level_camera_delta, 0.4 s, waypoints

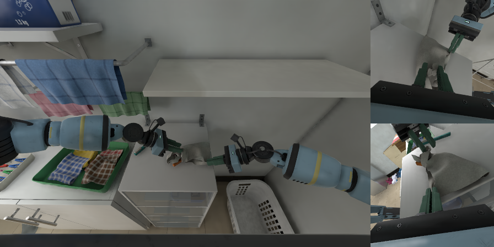R 109 496 283, -88 47 7, 20 23 95, 2. L -29 457 332, 80 59 11, 22 -11 -97, 24. Base. Head 0 43. Camera 1398, 0 68 73, 100 0 0

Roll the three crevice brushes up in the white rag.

R500500500500500500503 L473481490501501500508 B500500500 E499500
